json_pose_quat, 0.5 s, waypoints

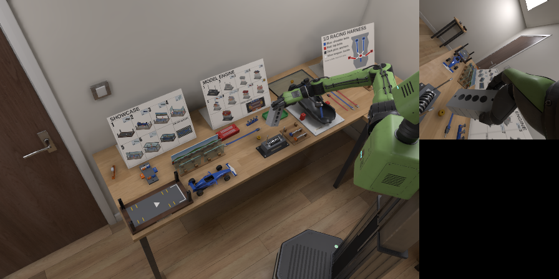R 461 -469 236, 55 -6 -83, 66 64 39, 50, tips 14 13 124, 24 77 125, 6 77 125, -10 43 56. Base. Camera 423 805 1447, 20 -61 -77, -95 -31 0
{"arm": {"position": [0.461, -0.469, 0.236], "rotation": [0.274, 0.410, 0.864, 0.097], "gripper": 0.050, "thumb": [0.014, 0.013, 0.124], "index": [0.024, 0.077, 0.125], "middle": [0.006, 0.077, 0.125], "ring": [-0.010, 0.043, 0.056]}, "base": [0.000, 0.000, 0.000]}

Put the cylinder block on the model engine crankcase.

{"arm": {"position": [0.440, -0.447, 0.221], "rotation": [0.074, 0.587, 0.774, 0.227], "gripper": 0.035, "thumb": [0.018, 0.053, 0.113], "index": [0.021, 0.056, 0.121], "middle": [0.006, 0.058, 0.119], "ring": [-0.010, 0.042, 0.057]}, "base": [0.000, 0.000, 0.001]}
